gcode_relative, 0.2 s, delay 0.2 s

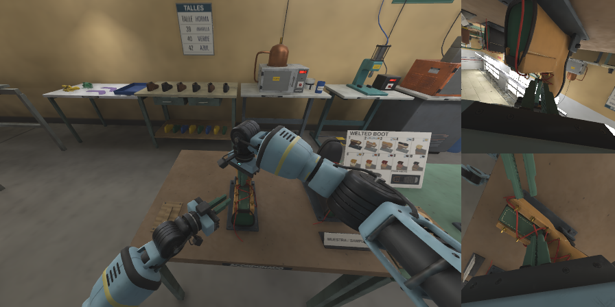R 559 -7 176, 0 0 -100, 63 78 0, 1. L 488 50 152, 73 -68 -9, 68 73 1, 13. Base. Camera 149 7 615, 80 6 -60, 7 -100 0

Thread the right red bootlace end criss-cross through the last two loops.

G4 P0
